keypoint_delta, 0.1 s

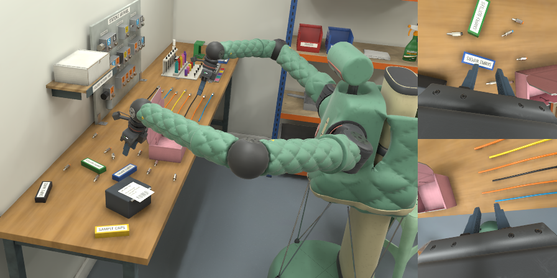R 9 829 2061, -28 95 -13, 12 17 98, 30. L -250 874 1545, -27 92 28, 46 -13 88, 39. Base. Camera 990, 3 46 89, 100 -6 0

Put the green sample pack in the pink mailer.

R500500499501500501501500501 L449502507498501501483495491 B500500500
